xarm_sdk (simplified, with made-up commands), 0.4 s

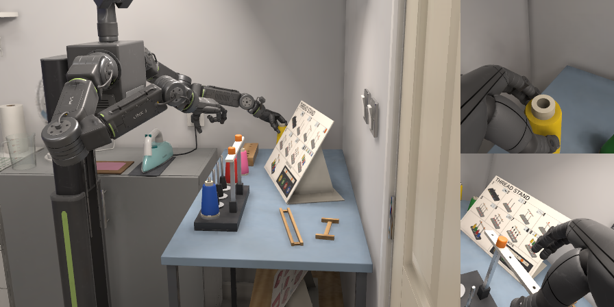R 410 -188 1141, 6 46 -88, 79 52 32, 57, tips 13 5 105, 20 74 105, 6 74 106, -8 34 56, -18 33 50. L 586 574 959, 51 -38 -77, -60 -80 0, 36, tips 13 -15 104, 20 -62 105, 6 -64 105, -8 -35 48, -18 -35 43. Base. Camera 680 -1673 1449, -14 96 -25, 99 13 -3
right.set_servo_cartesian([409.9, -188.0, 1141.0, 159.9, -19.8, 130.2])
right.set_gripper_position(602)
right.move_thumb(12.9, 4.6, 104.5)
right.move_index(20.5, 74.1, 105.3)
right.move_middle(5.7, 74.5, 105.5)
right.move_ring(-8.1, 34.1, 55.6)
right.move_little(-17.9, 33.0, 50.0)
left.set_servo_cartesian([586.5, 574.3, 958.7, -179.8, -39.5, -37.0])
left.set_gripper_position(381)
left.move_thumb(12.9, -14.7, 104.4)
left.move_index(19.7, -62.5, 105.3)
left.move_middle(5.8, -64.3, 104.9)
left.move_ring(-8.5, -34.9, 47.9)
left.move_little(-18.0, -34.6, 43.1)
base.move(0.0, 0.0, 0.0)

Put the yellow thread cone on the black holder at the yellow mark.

right.set_servo_cartesian([409.4, -188.2, 1141.1, 159.9, -19.8, 130.2])
right.move_thumb(13.0, 4.1, 104.5)
right.move_index(20.4, 73.7, 105.3)
right.move_middle(5.7, 74.1, 105.5)
right.move_little(-17.7, 33.0, 49.5)
left.set_servo_cartesian([556.6, 480.0, 1004.9, -179.8, -39.4, -45.1])
left.set_gripper_position(225)
left.move_thumb(13.7, -26.5, 102.4)
left.move_index(19.0, -56.2, 104.4)
left.move_middle(5.6, -57.8, 103.3)
left.move_ring(-8.8, -34.6, 48.2)
left.move_little(-17.4, -33.9, 43.6)
